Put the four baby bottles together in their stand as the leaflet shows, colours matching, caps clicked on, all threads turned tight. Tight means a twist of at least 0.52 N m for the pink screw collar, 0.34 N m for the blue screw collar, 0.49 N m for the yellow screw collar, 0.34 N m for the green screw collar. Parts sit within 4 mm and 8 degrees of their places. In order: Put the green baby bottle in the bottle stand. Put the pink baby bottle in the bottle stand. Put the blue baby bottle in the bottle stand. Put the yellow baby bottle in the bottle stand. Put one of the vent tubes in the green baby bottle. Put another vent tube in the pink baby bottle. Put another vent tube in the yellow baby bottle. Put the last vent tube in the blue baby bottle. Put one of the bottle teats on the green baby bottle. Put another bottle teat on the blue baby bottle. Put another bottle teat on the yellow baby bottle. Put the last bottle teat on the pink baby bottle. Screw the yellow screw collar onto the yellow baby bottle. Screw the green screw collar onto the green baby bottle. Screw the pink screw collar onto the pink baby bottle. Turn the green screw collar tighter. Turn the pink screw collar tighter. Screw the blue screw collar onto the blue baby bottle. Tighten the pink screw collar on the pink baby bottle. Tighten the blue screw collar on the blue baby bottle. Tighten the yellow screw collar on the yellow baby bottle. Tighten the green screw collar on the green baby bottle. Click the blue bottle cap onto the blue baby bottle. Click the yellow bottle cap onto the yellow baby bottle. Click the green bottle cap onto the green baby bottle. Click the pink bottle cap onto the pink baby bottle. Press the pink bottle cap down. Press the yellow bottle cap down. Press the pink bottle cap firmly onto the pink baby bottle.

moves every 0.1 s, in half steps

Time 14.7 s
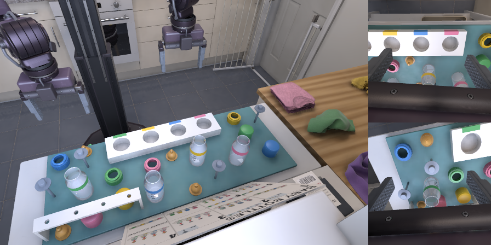C548 R424612348500600500596500527110e365585412 L502603396500600500596500527110e531488447

R498498501 L498498501
B500503501
B502511503
B503522506
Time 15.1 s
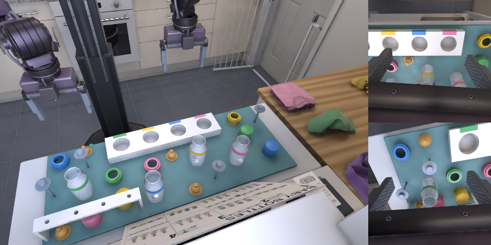C548 R427612348500600500596500528110e367585412 L505602396500600500596500528110e533488448

B505532508
B506540510
B507546512
B507550514
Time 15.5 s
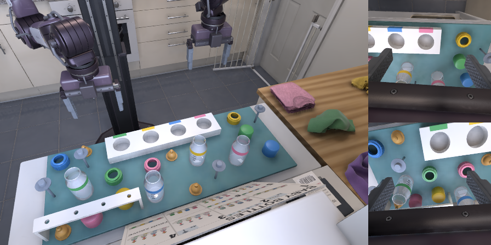C548 R450612352500600500595500531110e385585413 L526603402500600500595500531110e550488454

B507551514
B506550513
B506547512
B506542511
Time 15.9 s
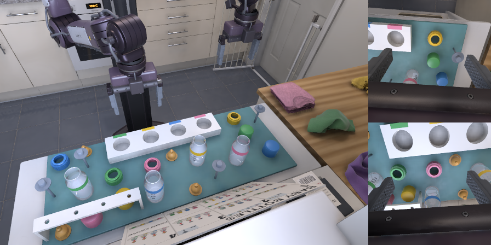C548 R476612358500600500594500535110e409585416 L550603411500600500594500535110e572488464

B505534509
B503524507
R492500500 B502514504
hold
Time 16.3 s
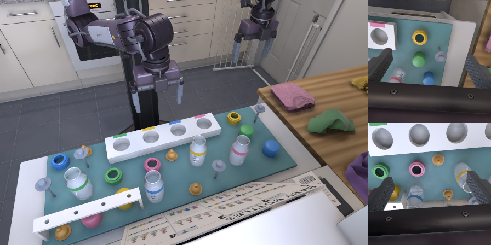C548 R487612360500600500593500537110e421585418 L561603415499600500593501537110e583488469

hold
hold
hold
hold
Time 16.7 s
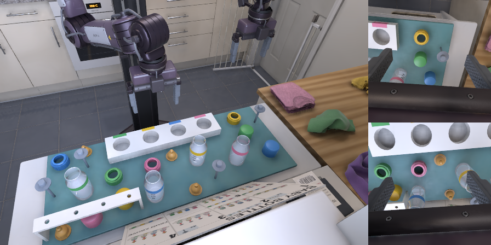C548 R485612360500600500593500536110e421585418 L559603415500600500593500537110e583488469

hold
hold
hold
hold
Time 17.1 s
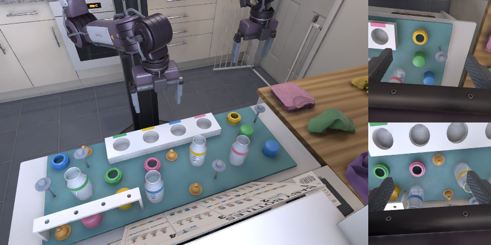C548 R487612360500600500593500537110e422585418 L560603415500600500593500537110e583488469

R496498501
L499498502
L506498502500498500500
L510496503498494499500
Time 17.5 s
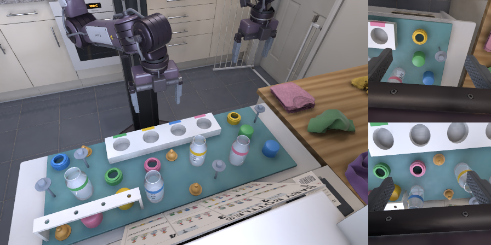C548 R486612360500600500593500537110e422585418 L561603415500600500593500538110e583488469

L513496504498494499500
L516496503498492501500e500500515
L518494503498490501500e499500516
L522494504496488501500e500502523
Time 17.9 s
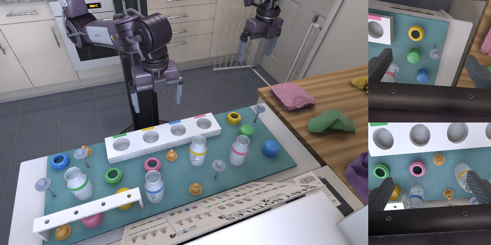C548 R486612360500600500593500537110e422585418 L565602415499600498590502544110e584489474

L524496505496488501500
L526496505495486503500
L526498505495484503500
L524500505494484505500e500512529
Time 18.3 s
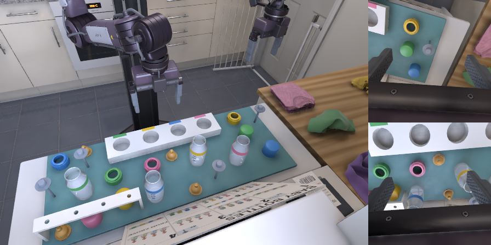C548 R486612360500600500593500537110e422585418 L571602416497600494584506554110e584492481

L519500506494484507500e498516527
L516502503493484508500e500528529
L512508501493484508500e500534527
L506510500493486510500e500540529
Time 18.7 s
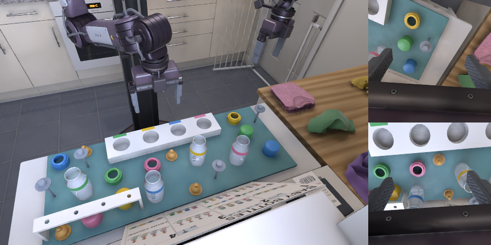C548 R486612360500600500593500537110e422585418 L575604416491599488576514563110e584497488

L499512496492488514500e500544523
L490516491492488514500e500550521
L484518485492490514500e500554513
L476518476491492516500e502560509
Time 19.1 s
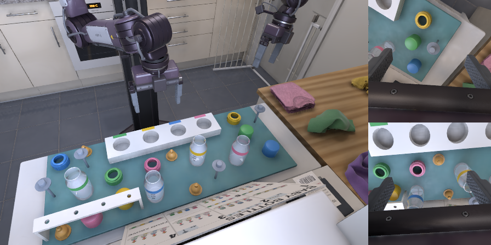C548 R486612360500600500593500537110e422585418 L573607413481596481569527568110e584507493

L467520472491496518500e502564501
L459518463490498520500e500564494
L452518457491502518500e501562482
L448516451491506516500e502558471
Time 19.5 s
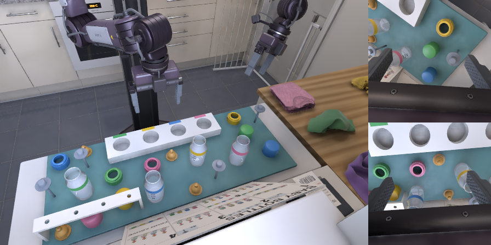C548 R486612360500600500593500537110e422585418 L564612404467591474564541565110e584520492

L443510444491508516500e502556459
L438508442493510517500e501548454
L434504441492514514500e501540446
L432498441493518510500e500536435
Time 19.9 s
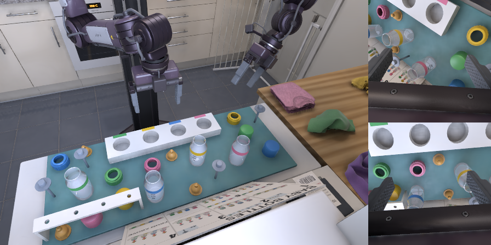C548 R486612360500600500593500537110e422585418 L551614390454585473564552556110e584530482

L434494441494520507500e499526431
L438490442494520505500e498516427
L441488445493522502500e497506424
L444486448494524498500e496496422
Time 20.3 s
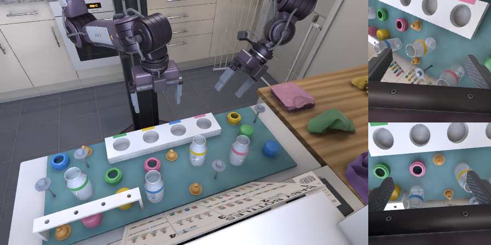C548 R486612360500600500593500537110e422585418 L538612377448582478571556543110e584534466

L452484451495524494500e493488423
L463482456496522491500e491480422
L470480460497522489500e489470424
L480478463498522487500e486464425
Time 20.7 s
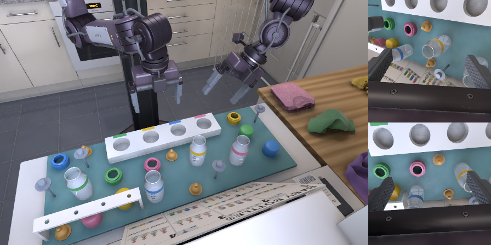C548 R486612360500600500593500537110e422585418 L530609367450585485581552528110e582529450

L489478468501522484500e483456430
L498478470501520482500e480454432
L508476473502518480500e478450439
L517474478502516478500e476448445
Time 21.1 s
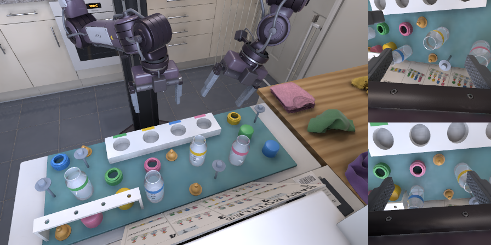C548 R486612360500600500593500537110e422585418 L532604361461592492591539515110e579519436

L525472480502512478500e479446452
L530470484504510478500e475446457
L536466485504508478500e473448463
L536464483502506478500e472448467
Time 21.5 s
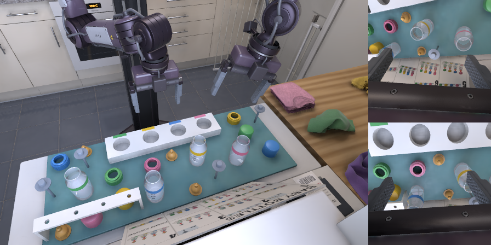C548 R486612360500600500593500537110e422585418 L539597356476597497597524509110e574507428

L537464488502504478500e473454471
L536462490504504480500e474458476
L534464489503502482500e473462478
L532466491501502484500e476464483
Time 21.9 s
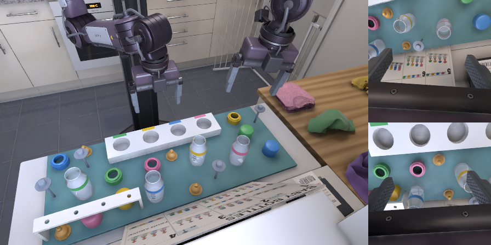C548 R486612360500600500593500537110e421585418 L548590353491600500599509508110e569497424

L527468493500500485500e479470486
L523472494501500488500e481480486
L516476496500500492500e483484487
L511482497500500494500e488486492
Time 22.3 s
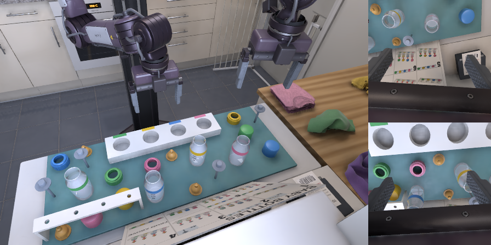C548 R486612360500600500593500537110e421585418 L553584352498600500600502507110e566491422

L506490500499500496500
hold
hold
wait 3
L495496503
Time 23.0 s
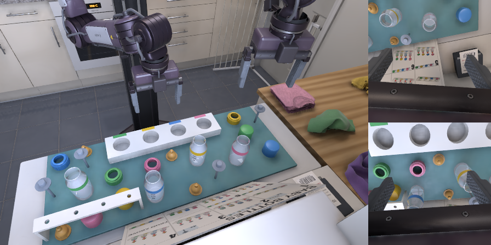C548 R486612360500600500593500537110e421585418 L554583352500600500600500507110e566490422

L494496505
L495496503
hold
hold
R498500501498500499460 L497500503500500500460
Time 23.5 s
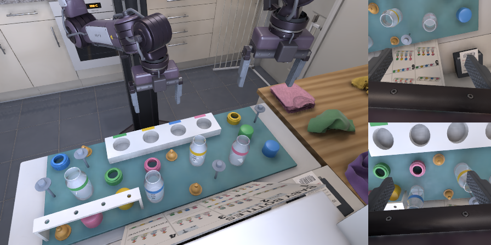C548 R486612360500600500593500537110e421585418 L554583352500600500600500507110e566490422

R496496499491496504460 L497506503501500498460
R495492496481492507460 L497512503501500498460
R495484490471488508500 L496522501500500500460
R491476487460482509500 L498532501500500500468
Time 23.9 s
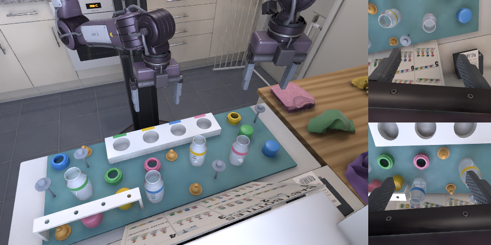C548 R486610359496599486591510541100e415585413 L553586352500600500600500507077e566491422

R489466482450476506460 L497532503
R486462477447472503500 L497528503
R484462477451468502500 L497520503
R482466476456466500500 L498510501
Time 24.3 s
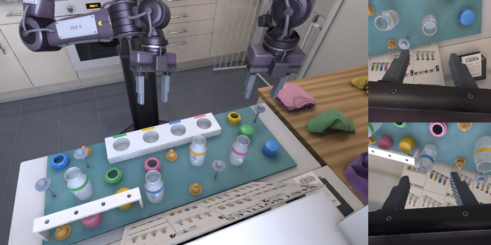C548 R484603354499586449580531551060e397578396 L553593352500600500600500507060e566495421

R482468476461464499500
R480470475465462498500
R478472475473458498500
R474476476482454503500
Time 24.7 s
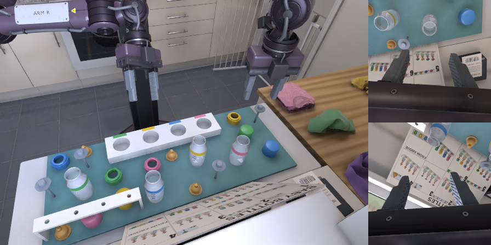C548 R479596348518569430564546562060e380561379 L553593352500600500600500507060e566495420

R471480477493452504500
R471482479502456507500e443504546
R472488483510466509500e486544554
R473494486516478509500e524556540
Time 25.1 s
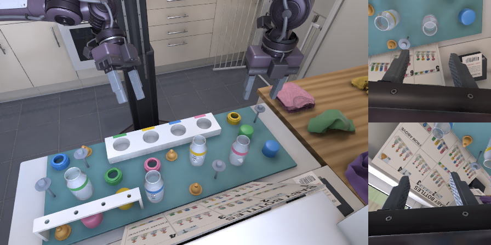C548 R473592343536571439538548579060e368559386 L553593352500600500600500507060e566495420

R473498486518486509500e537536509
R473496484521490512500e539502468
R472496483525496514500e525450428
R468494482527500514500e504400409
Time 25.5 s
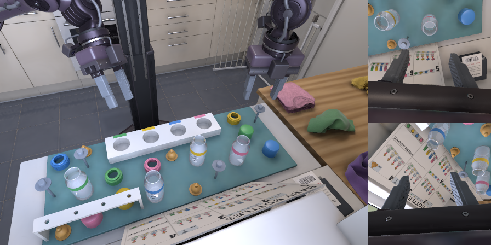C548 R468592340535582455527537589060e373558381 L553593352500600500600500507060e566495420

R462494481527508516500e496380413
R459494482527514516500e504384430
R460494480527520514500e509396448
R451494475531530515500e514396458
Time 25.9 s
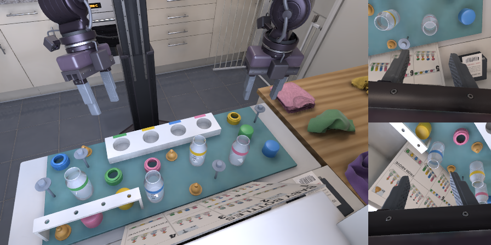C548 R459592335522593471533522592060e372534366 L553593352500600500600500507060e566495421

R441494468530542517500e521396464
R435494460529554515500e517410476
R433494458526560510500e519436485
R433498458521562506500e511456491
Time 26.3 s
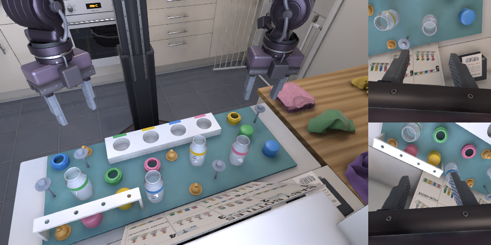C548 R445591326504599488565507576060e375515361 L553593352500600500600500507060e566495421

R435502460518562503500e507470496 Le495504494
R443506467514556502500e505478497
R458508473508544500500e505480497
R475508484504528499500e509486496
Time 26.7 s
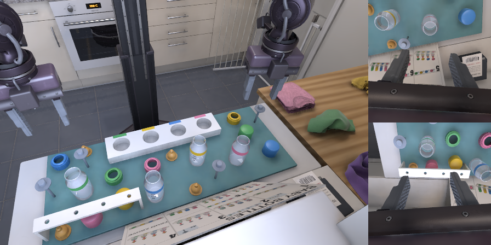C548 R433592318500600499590501543060e375509361 L553593352500600500600500507060e566495421

R488506492502516499500e509488496
Re507500496
R499498502500502500500
hold
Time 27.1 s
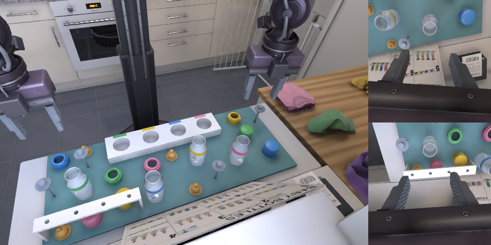C548 R431593316500600500593500536060e375508361 L553593352500600500600500507060e566494420

hold
hold
hold
R501496504 L503498505
R500496506
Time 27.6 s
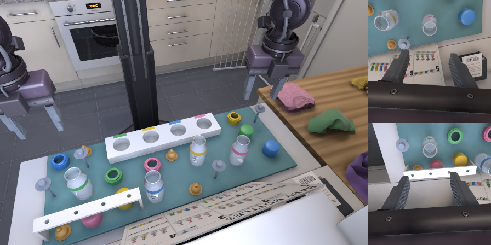C548 R431593317500600500593500536060e375508361 L553593352500600500600500507060e566495421

hold
R501498504
L501498502
hold
R501500502e509500496 L501502504e492504493
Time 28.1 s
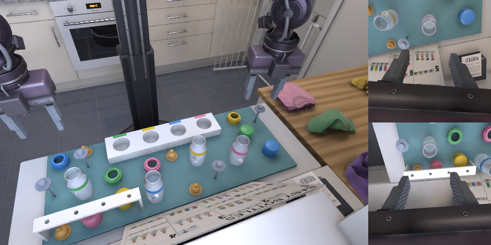C548 R431593317500600500593500536060e375508361 L554593352500600500600500507060e566495421

R499508502e509508496 L499510504e493514494
R499520504e507524496 L499522504e494528492
R499534504e507536496 L501532502e494538492
R499546502e509544496 L501544502e494548492
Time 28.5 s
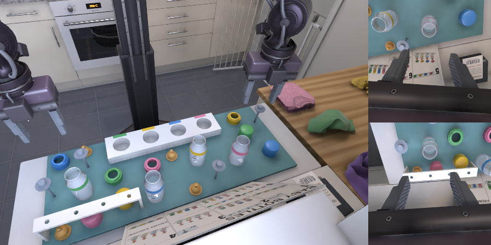C548 R431598317500600500593500536060e375512361 L554598352500600500600500507060e566499421

R501552502e510548495 L499552502e495552490
R501542502e507542496 L499546504e495546490
R501534504e507536496 L499534504e494538492
R499530504e507534496 L501530504e493536494
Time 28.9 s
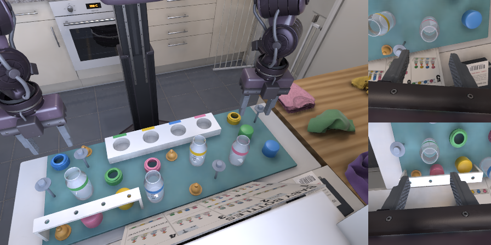C548 R431608317500600500593500536060e375521361 L553608352500600500600500507060e566509420

R499534504e507538496 L501534504e493540494
R501540504e507544496 L501542504e494548492
R501542502e507546496 L501542502e494548492
R499542502e507546496 L501542502e494548492
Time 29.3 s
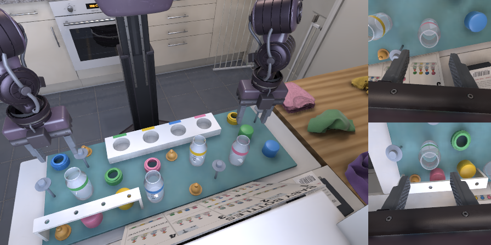C548 R431617317500600500593500536060e375530361 L554617352500600500600500507060e566518420

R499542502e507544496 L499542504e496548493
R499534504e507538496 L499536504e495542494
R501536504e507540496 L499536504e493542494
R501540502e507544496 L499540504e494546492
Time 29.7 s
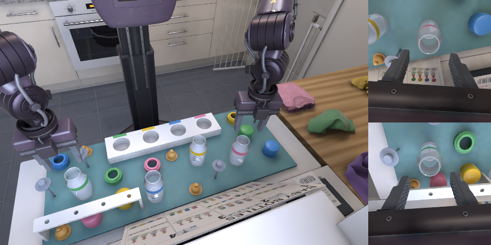C548 R431626317500600500593500536060e375539361 L554626352500600500600500507060e566527420

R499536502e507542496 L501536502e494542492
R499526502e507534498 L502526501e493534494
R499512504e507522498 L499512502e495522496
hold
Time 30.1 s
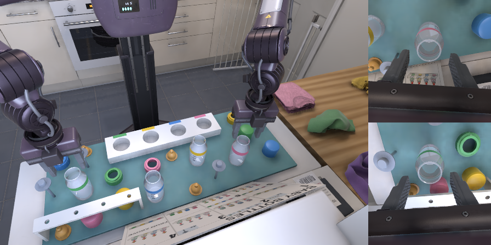C548 R431632317500600500593500536060e375547361 L554632352500600500600500507060e566534421

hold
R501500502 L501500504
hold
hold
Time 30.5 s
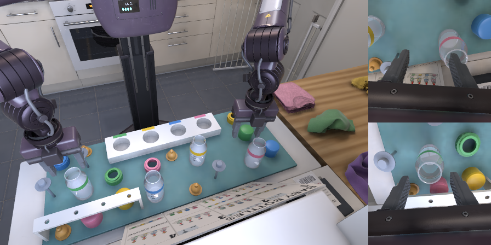C548 R431632317500600500593500536060e375546361 L554632352500600500600500507060e566533421

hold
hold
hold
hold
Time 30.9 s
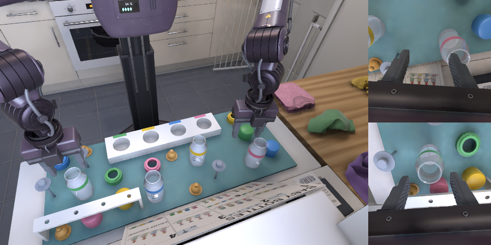C548 R431632317500600500593500536060e375547361 L554632352500600500600500507060e566533421

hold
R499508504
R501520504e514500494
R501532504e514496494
